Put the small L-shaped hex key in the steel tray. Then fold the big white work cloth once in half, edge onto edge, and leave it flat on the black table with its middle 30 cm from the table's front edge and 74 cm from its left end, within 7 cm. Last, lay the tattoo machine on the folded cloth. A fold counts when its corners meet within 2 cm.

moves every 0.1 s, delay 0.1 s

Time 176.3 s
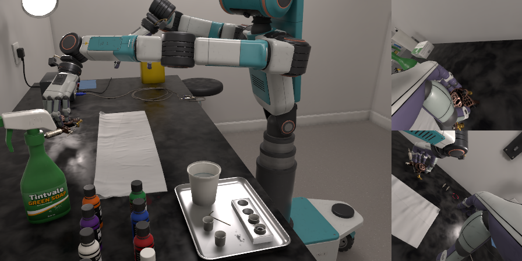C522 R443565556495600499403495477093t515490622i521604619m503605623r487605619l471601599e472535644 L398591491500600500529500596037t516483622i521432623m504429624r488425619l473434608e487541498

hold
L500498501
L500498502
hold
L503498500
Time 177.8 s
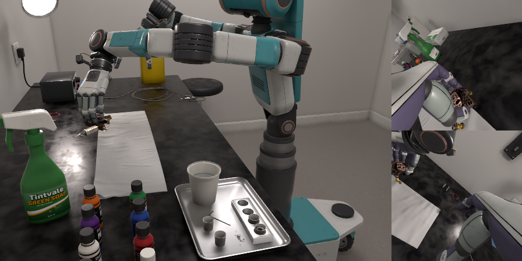C522 R443565556495600499403495477093t515490622i521604619m503605623r487605619l471601599e472535644 L425588490499600499518501598037t516483622i521432623m504429624r488425619l473434608e499533470

L538506499500497499500t500467489r500504500e516487482
L532508500500497499500e513491486
L524511500500497499500
L514513500
L506516500
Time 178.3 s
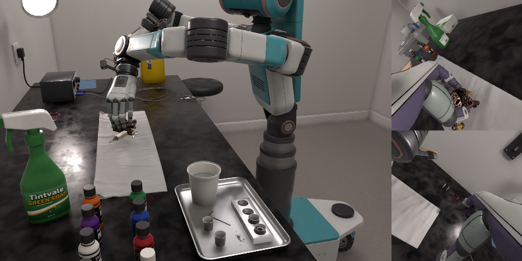C522 R443565556495600499403495477093t515490622i521604619m503605623r487605619l471601599e472535644 L443593490499600499513501599038t516483622i521432623m504429624r488425620l473434608e507530461

L502514500
L501510500
L501508501
L501508501
R501499501 L502506500
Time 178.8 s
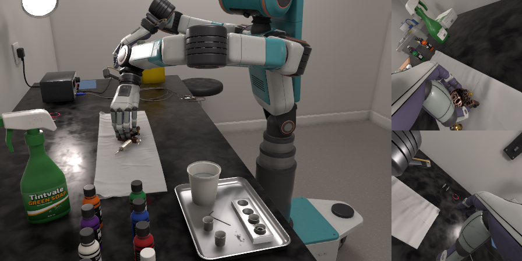C522 R443565556495600499403495477093t515490622i521604619m503605623r487605619l471601599e472535644 L445599489500600500512500599037t516483622i521432623m504428624r487425619l473434608e507533460

hold
L501507501t498483496i500509498m500509497r500502500
Lt499500500i500499500m500499500r500499500
Lt500501500l500499500
L501506500r500499500
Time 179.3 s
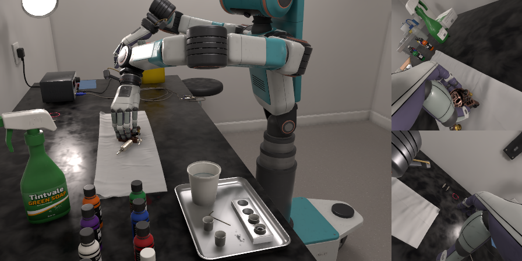C522 R443565556495600499403495477093t515490622i521604619m503605623r487605619l471601599e472535644 L445599490500600499512501599040t517484622i521430623m504426624r487425619l473433608e506534461

Lt500501500i499500500m500500499r500498501l500498500
L501506500501500501500m500499500l500498500
Lt500505500i500495500m500495500r500493501l500494500
Lt499506499i500489499m500491499r500488501l500490499
R500500499 Lt499509499i500485499m500490499r500484500l500486498
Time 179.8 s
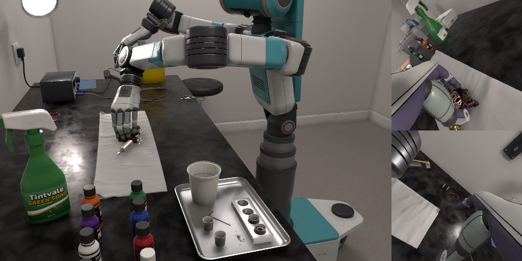C522 R444565556495600499403495477093t515490622i521604619m503605623r487605619l471601599e472535644 L445600490500600499512501599048t516487622i521427623m504423624r488423619l472429608e506534460

L501505499t499505500i500489500m500492499r500482500l500488498
Lt499501501m500496500r500482499l500490498
Lt500498501r500486499
Lr500497500
L501499500r500501500
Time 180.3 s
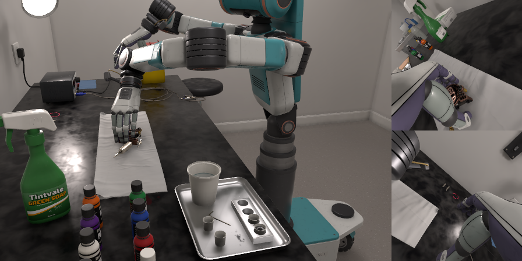C522 R444565557495600499403495478093t515490622i521604619m503605623r487605619l471601599e472536644 L445601490500600499513501599064t515492622i521414623m504413623r488402618l472413605e506534460

R500500499 Lt500499500r500504501
Lr500507501
Lr500507501
Lr500507500
Lr500505500
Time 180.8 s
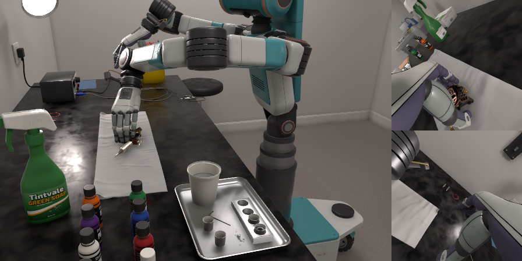C522 R443565556495600499403495477093t515490622i521604619m503605623r487605619l471601599e472535644 L445601490499600500512500599063t515491622i521414623m504413623r488409620l472413605e506534460

L500500502r500504500
L499500503
hold
R500499500 Lr499502500
L501499500
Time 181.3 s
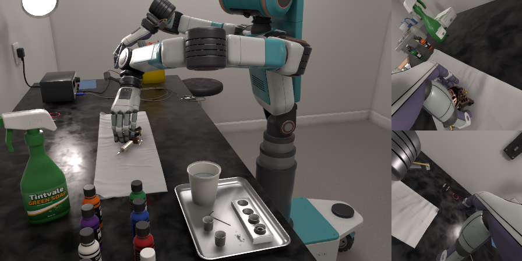C522 R443565556495600499403495477093t515490622i521604619m503605623r487605619l471601599e472535644 L445601490499600500512500599062t515491622i521414623m504413623r488412619l472413605e506534460

hold
L501494500
L501488500r500501500
L501479500e503485501
L502470500t500502500i500499500m500499500r501498500l500499500e505473503
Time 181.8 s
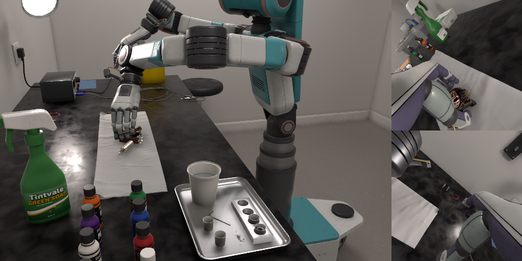C522 R443565556495600499403495477093t515490622i521604619m503605623r487605619l471601599e472535644 L445598490500600500512500599062t515491622i521414623m504413623r487414619l472413605e506533460

L507466498t500505500i500495500m500495500r501494500l500496498e510471500
L513466495t500509500i500492499m500492500r500490500l500493497e516473494
L522465491t500511500i500490498m500490500r500489500l500492496e521472491
R501500500 L529464488t500511500i500490498m500489500r500492500l500492496e529471486
L531466487t500511500i500490497m500489500r500490500l499492496e532470487
